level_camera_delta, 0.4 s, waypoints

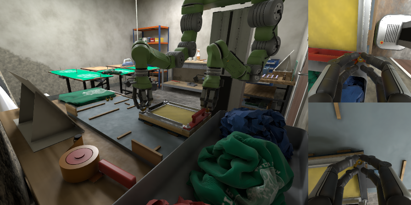R -58 262 688, 0 100 0, -70 0 72, 2, tips 18 -9 147, 18 9 146, -18 10 147, -18 -9 147. L 256 261 669, -7 99 -8, 62 10 78, 2, tips 18 9 146, 18 -9 147, -18 -10 146, -18 9 147. Base. Camera 356, 0 33 94, 100 1 0

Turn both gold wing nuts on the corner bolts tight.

R500502500500607500501t500500501i500500500m500499499r500500500 L501503500492606492501t500501501i500500500m500500500r500501500 B500500500
